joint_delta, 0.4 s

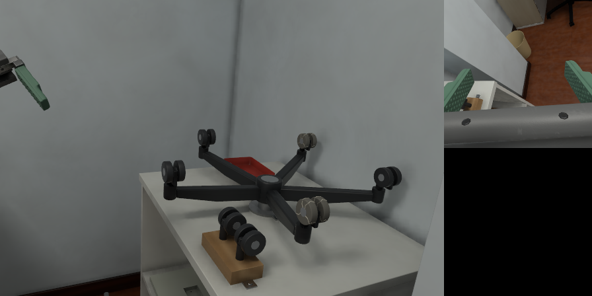R joints -25 -16 134 -75 43 -53, 385 -30 324, 79 -36 -50, -57 -72 -40, 110. Torso joints 410. Base. Camera 766 -440 451, -18 94 -29, 98 21 7

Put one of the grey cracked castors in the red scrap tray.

R500501500499500501500 B508503510
